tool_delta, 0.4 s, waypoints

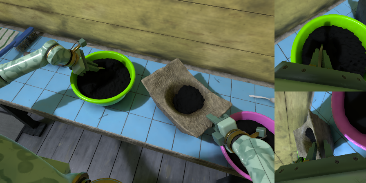R 269 635 273, -18 64 75, 43 74 -53, 24. L -198 666 551, 55 78 30, 37 10 -92, 12. Camera 766, -1 85 53, 100 1 0

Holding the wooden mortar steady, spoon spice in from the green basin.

R500498501501500500494 L505497480501532497491
